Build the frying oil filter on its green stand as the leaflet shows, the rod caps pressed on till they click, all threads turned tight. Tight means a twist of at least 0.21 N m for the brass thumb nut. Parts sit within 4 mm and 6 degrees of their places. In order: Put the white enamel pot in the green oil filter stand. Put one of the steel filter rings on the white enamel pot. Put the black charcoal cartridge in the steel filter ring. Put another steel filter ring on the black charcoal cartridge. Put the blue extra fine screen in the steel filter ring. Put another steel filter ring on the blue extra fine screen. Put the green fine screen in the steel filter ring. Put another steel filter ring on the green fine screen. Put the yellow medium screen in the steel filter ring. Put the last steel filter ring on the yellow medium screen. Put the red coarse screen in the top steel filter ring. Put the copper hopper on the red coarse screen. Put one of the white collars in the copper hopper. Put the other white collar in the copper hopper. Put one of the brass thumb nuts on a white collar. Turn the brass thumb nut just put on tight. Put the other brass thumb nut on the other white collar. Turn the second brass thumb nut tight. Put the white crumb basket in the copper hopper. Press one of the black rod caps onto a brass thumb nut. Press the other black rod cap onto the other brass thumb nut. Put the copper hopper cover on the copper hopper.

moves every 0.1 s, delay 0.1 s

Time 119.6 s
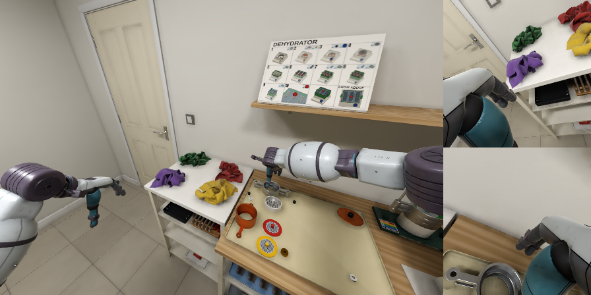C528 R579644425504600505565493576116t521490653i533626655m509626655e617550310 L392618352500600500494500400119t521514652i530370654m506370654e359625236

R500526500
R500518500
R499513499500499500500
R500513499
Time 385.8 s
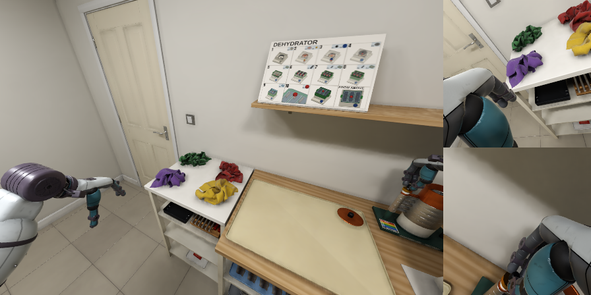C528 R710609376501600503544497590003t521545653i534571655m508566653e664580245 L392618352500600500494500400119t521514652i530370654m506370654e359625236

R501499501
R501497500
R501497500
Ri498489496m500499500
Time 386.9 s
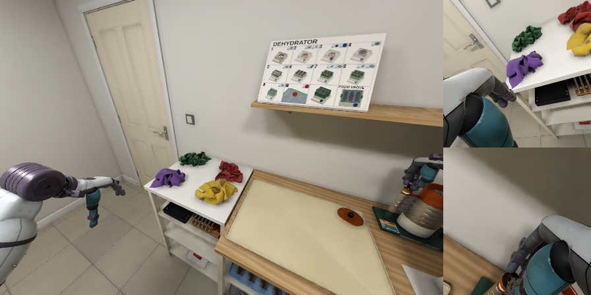C528 R710608375501600502544498590006t521543653i534572655m508566653e664579245 L392617352500600501494501400119t521514652i530370654m506370654e358625236

Rt500499500i500501500m500502500
Rt500495500i499505500m500506500
Rt500493500i499508499m500510500
Rt500495500i500506499m500509501
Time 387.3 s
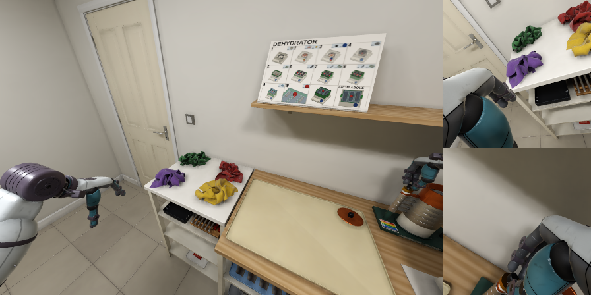C528 R710608375501600502544498590013t521540653i534576655m508571653e664579245 L392617352500600500494500400119t521514652i530370654m506370654e358625236

Rt500498500i500502499m500506501
hold
Ri500499500
R500500500
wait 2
R499494499503500498500
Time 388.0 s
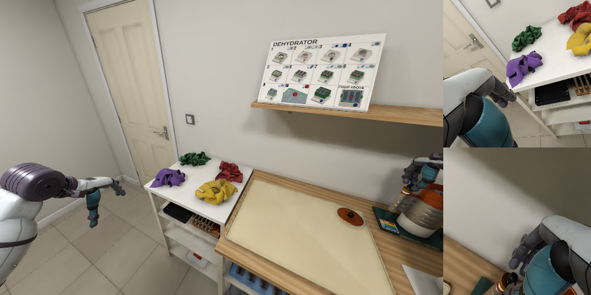C528 R710608375501600502544498590022t521537653i534579654m508579654e664579245 L392617352500600500494500400119t521514652i530370654m506370654e358625236

R498488496507500497500
R491484482507500496500e512495462
R483485469505501498500
R475493470503505499500
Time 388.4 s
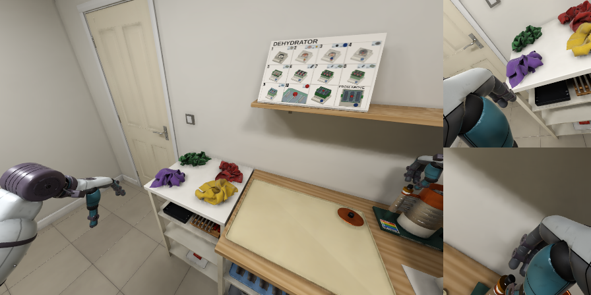C528 R708604373504600509544490589022t521537653i534579654m508579654e666579237 L392617352500600500494500400119t521514652i530370654m506370654e358625235

R471503481502509500500t500498500i500502500m501503500
R469514497500514501500t500494500i500506500m501507500
R470519507499518501500
R472521512499520501500
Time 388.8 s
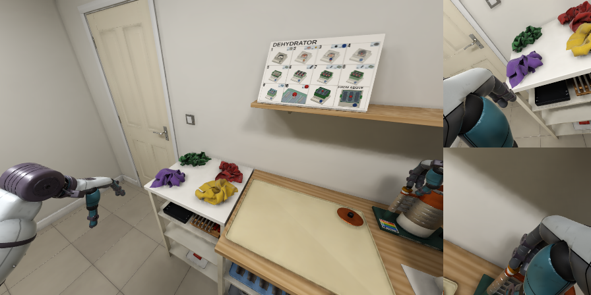C528 R698604365507599511554487583027t521534653i534581654m509582654e669578226 L392617352500600501494501400119t521514652i530370654m506370654e358625236

R473522512499520500500
R474521510499520500500
R475521509499520499500
R478521508499521499500
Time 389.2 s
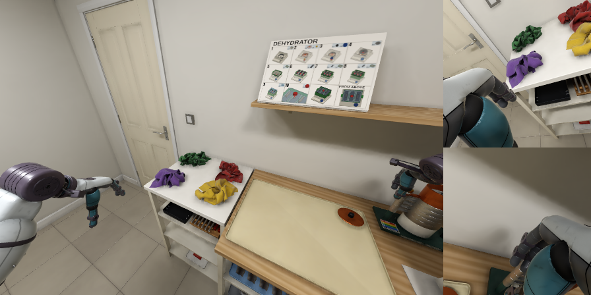C528 R687612368509599509575488565034t521531653i534585654m509585654e665585233 L392617352500600500494500400119t521514652i530370654m506370654e358625235

R479522509499520500500
R478527509499518500500
R476533510499514500500e484518524
R476543509499508499500e485519517
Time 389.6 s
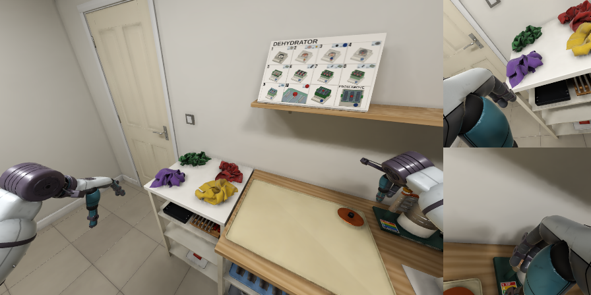C528 R678621372510599506590488543034t521531653i534585654m509585654e660593243 L392617352500600500494500400119t521514652i530370654m506370654e358625235

R480547508e487519510
R486545504e490518504
R493533502500500500500
R498517501
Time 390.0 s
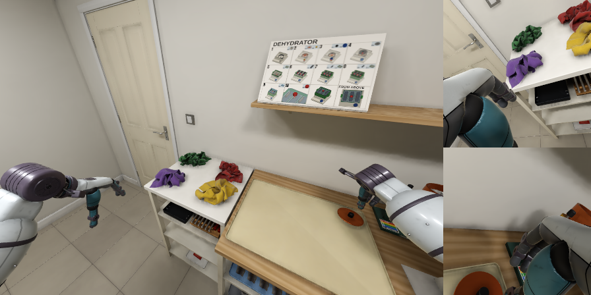C528 R670639375511599504592488536034t521531653i534585654m509585654e654600248 L392617352500600500494500400119t521514652i530370654m506370654e358625235

hold
hold
hold
hold
R499510503
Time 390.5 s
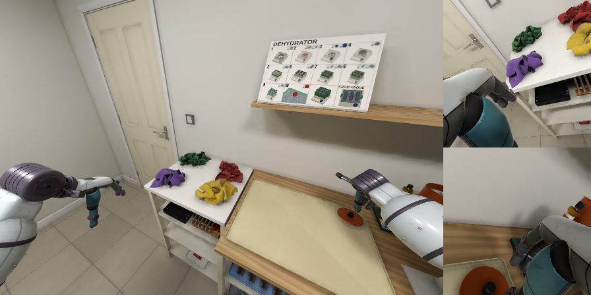C528 R670643375511599505592488536034t521531653i534585654m509586654e654602248 L392617352500600500494500400119t521514652i530370654m506370654e358625236

R498521506
R496531508
R496531509
R496526508
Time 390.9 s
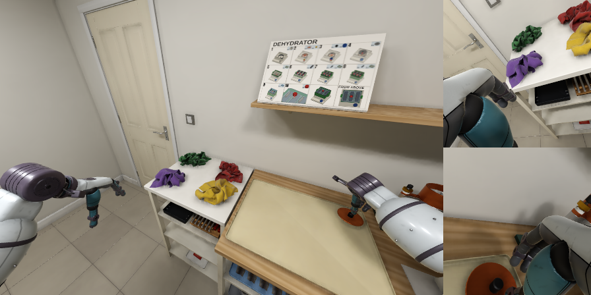C528 R669652377511599504592488536034t521531653i534585654m509586654e650606250 L392617352500600500494500400119t521514652i530370654m506370654e358625235

R498519504
R499513502e498502502
R499513501
R500508500
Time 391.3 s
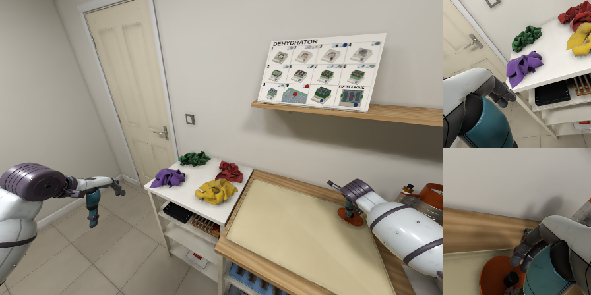C528 R668659379511599504592488536034t521531653i534585654m509586654e648608251 L392617352500600500494500400119t521514652i530370654m506370654e358625235

hold
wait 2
Rt500501500i500499500m500499500
Rt500504500i500496500m500495500
hold
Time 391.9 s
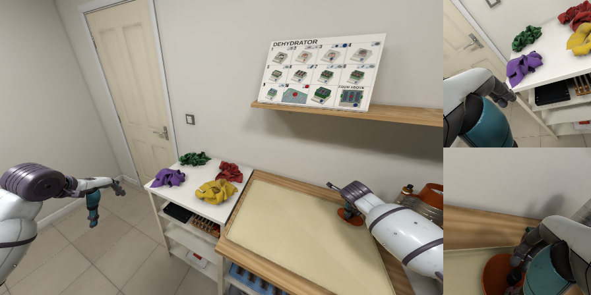C528 R668660379511599505592488536032t521532653i534584654m509585654e648609251 L392617352500600500494500400119t521514652i530370654m506370654e359625236

Ri500496500m500495500
Rt500503500i500496500m500495500
Ri500496500m500495500
Rt500503500i500501500m499500500
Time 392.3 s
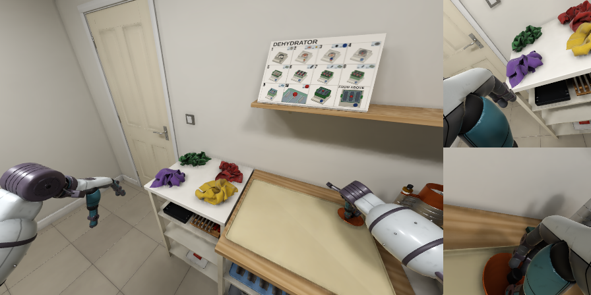C528 R668660379511599505592488536024t521535653i534580654m509579654e648609251 L392617352500600500494500400119t521514652i530370654m506370654e359625236

Rt500503500
Rm500502500
Rt500503500
Rt500503500
Rt500503500
Rt500503500
Rt500503500
